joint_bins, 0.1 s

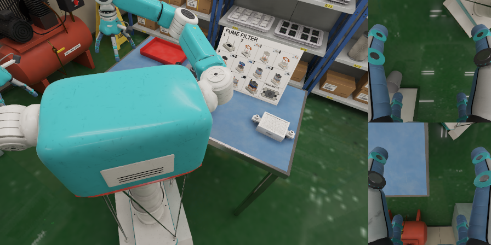R joints 95 20 -52 83 92 -112 -7, 418 8 322, 0 0 -100, 0 100 0, 126, tips 0 -73 123, 72 0 123, 0 72 123, -72 0 123. L joints 17 95 8 135 -70 102 -38, 270 385 271, 0 0 -100, 0 -100 0, 126, tips 0 73 123, 73 0 123, 0 -73 123, -73 0 123. Torso joints 457. Base. Camera -386 -11 836, 57 -22 -79, -28 -96 6

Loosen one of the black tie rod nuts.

128 128 128 127 128 128 127 255 128 128 128 128 128 128 128 128 128 128 128 128 132 129 123 128 128 127 128 255 128 128 128 128 128 128 128 128 128 128 128 128 128 132 130 114
